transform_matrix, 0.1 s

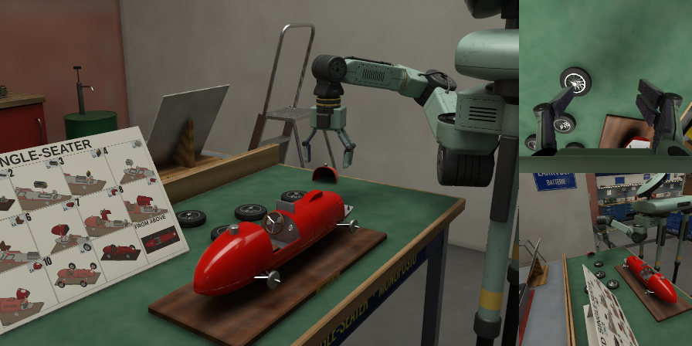R 576 21 120, 0 -1 -100, -98 -19 0, 100. Base. Camera -127 1238 508, 58 -76 -29, -80 -61 -1
matrix: 0.188 -0.982 0.001 0.576 -0.982 -0.188 -0.008 0.021 0.008 0.001 -1.000 0.120; gripper: 0.100
base: 0.000 0.000 0.000

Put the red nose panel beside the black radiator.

matrix: 0.205 -0.979 0.001 0.587 -0.979 -0.205 -0.008 0.004 0.008 0.001 -1.000 0.116
